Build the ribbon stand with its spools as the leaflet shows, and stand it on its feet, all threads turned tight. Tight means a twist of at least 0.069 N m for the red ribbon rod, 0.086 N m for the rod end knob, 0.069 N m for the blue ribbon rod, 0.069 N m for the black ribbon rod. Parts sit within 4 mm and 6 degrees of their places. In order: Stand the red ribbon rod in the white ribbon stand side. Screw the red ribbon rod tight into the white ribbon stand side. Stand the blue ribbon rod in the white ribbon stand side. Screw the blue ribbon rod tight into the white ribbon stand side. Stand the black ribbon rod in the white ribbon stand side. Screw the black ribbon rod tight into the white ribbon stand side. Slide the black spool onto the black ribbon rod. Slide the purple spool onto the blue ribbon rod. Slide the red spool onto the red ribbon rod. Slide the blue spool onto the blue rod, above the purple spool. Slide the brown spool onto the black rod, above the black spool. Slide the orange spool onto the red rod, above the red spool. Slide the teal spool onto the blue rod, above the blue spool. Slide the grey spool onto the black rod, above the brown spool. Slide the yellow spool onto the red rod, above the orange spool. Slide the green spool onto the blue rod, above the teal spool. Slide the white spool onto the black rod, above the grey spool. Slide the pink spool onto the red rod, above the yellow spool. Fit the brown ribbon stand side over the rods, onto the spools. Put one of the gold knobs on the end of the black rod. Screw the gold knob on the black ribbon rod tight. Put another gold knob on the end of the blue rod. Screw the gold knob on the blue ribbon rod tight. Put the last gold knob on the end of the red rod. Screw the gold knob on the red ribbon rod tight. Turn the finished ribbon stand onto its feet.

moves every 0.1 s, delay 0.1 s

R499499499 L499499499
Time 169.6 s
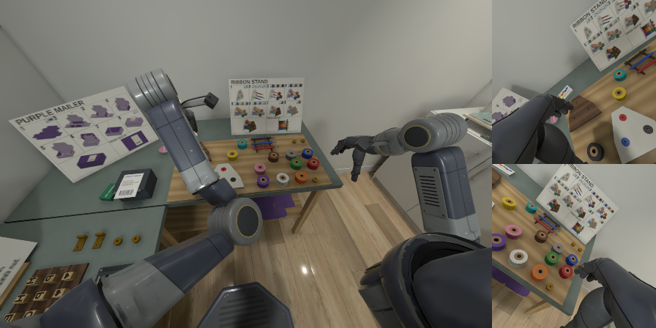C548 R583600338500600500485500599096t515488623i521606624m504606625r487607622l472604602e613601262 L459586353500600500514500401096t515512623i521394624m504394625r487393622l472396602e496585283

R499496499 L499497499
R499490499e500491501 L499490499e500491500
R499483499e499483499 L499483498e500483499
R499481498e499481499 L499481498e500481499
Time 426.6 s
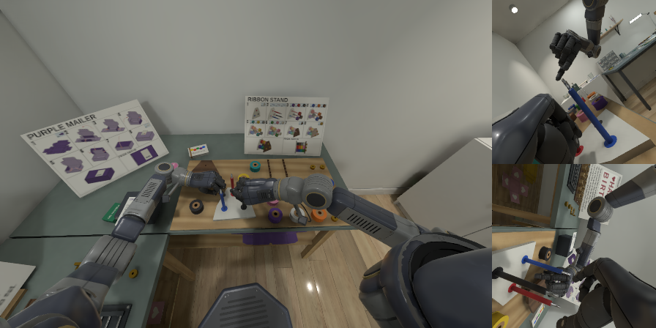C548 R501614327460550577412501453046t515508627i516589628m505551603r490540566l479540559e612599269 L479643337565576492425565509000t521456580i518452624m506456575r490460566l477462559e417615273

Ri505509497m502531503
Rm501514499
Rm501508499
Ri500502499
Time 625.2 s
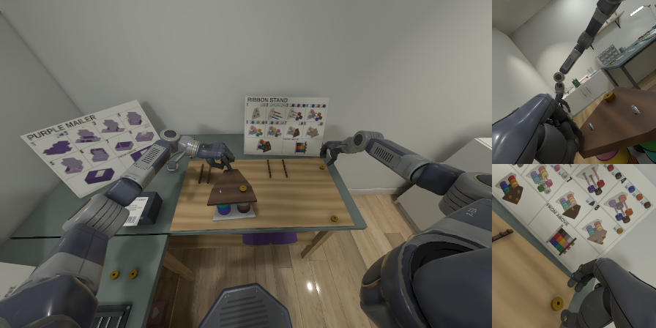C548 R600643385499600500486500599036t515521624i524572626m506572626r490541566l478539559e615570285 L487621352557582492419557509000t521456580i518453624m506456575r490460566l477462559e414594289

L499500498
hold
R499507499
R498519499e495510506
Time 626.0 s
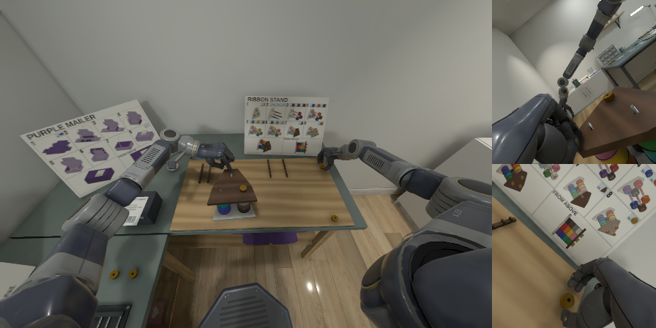C548 R600654385500600500486500599036t515521624i524572626m506572626r490541566l478539559e613575286 L487620352557582492419558509000t521456580i518453624m506456575r490460566l477462559e414594289

hold
hold
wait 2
R499498499
R498497498
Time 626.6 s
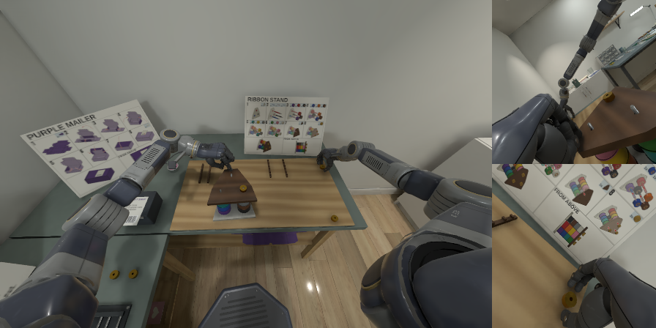C548 R600654385500600500486500599036t515521624i524572626m506572626r490541566l478539559e613576286 L487620352557582492419558509000t521456580i518453624m506456575r490460566l477462559e414594289

R498497497
hold
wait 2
Rt500505500i499494500m500494500
R499499499
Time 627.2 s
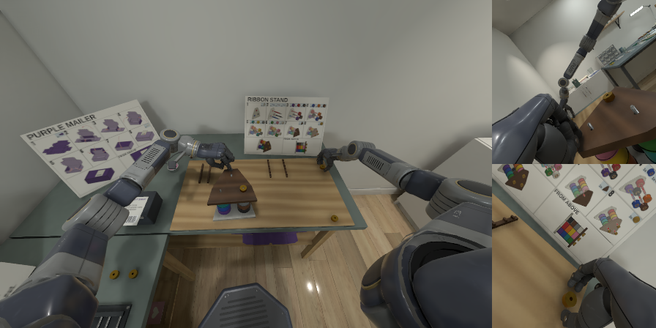C548 R600654385500600500486500599036t515521624i524572626m506572626r490541566l478539559e613576286 L487620352557582492419558509000t521456580i518453624m506456575r490460566l477462559e414594289

Ri500494500m500494500
Rt500504501i500494500m500494500
Rt500503501i500494500m500494500
Rt500504500i500494500m500494500
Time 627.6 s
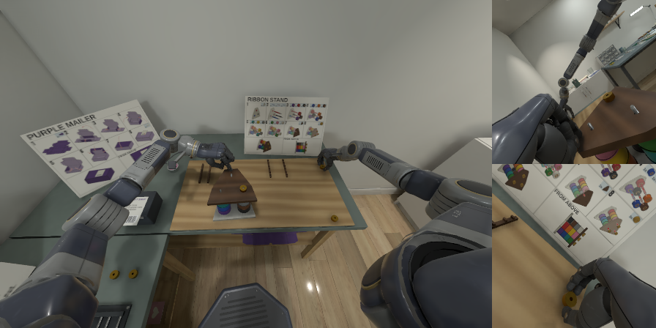C548 R600654385500600500486500599024t515526624i524565626m506565626r490541566l478539559e613576286 L487620352557582492419558509000t521456580i518453624m506456575r490460566l477462559e414594289

Rt500501500i500494500m500494500
Rt501505499i500498499m500498499
Rt501510497i499497498m500497498r500500499l501500499
R499497498t502516496i499496498m500496497r500500497l501500497
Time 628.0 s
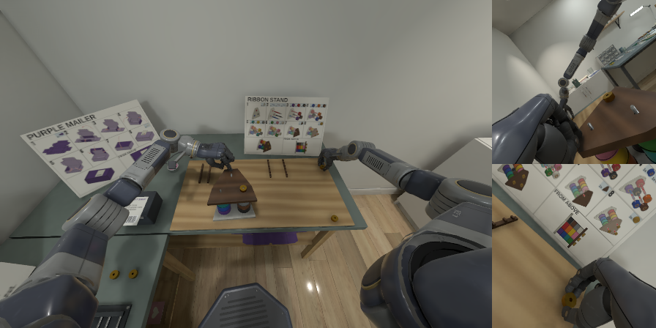C548 R600654385500600500486500599019t515526625i524560626m506560626r490541566l478539559e613576286 L487620352557582492419558509000t521456580i518453624m506456575r490460566l477462559e414594289

R499486499i499494498
R497472498500499500500t501513497i499493498r500500497
R487461492500492500500t501512497m500494498r500500497l501500498e507479495
R475458486500483499500l501501498e508480491
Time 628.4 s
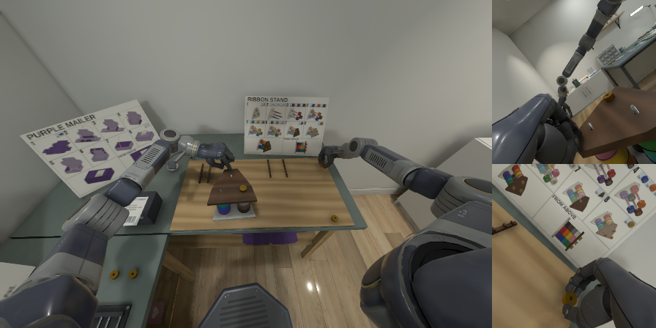C548 R599648385500600500485500599017t515530624i524562626m506561626r490541563l479539557e614573285 L487620352557582492419558509000t521456580i518453624m506456575r490460566l477462559e414594289

R461467480500474500500r500500497l500500498e505490494
R450478476500468500500m500494497r500500497l500500498
R446484474500465500500
R446486473499464501500r500501497l500501498
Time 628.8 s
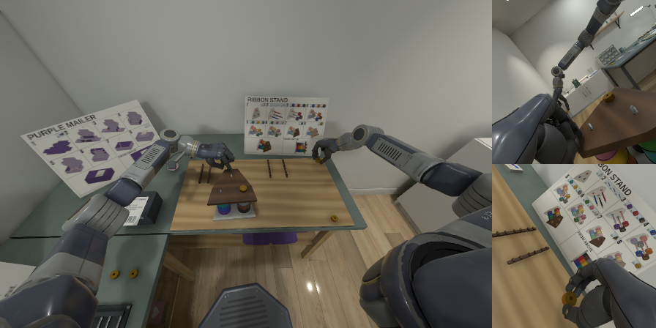C548 R583634377501600501451500587017t515530625i524562626m506561626r490541560l479540554e617567281 L487620352557582492419558509000t521456580i518453624m506456575r490460566l477462559e414594289

R446485473499464501500e492505513
R446485473499464500500e490500516
R445485473500464500500r499501499l500501499e486499522
R445485473500464501500e483499525
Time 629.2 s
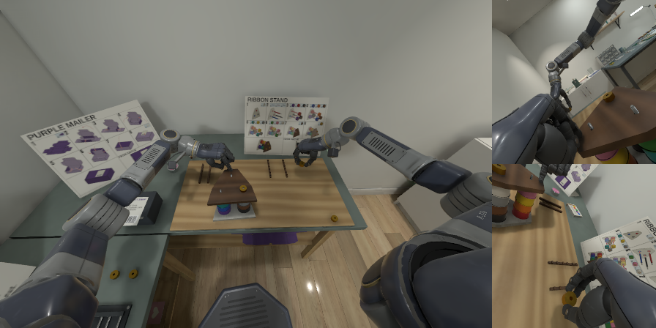C548 R560628366501600500413501550017t515529625i524562626m507561625r491541557l479541552e615569285 L487621352557582492419558509000t521456580i518453624m506456575r490460566l477462559e414594289

R446485473499465500500e479498528
R446485473499465500500e474498531
R446485474500465500500e469497533
R447485474500465500500e465496533
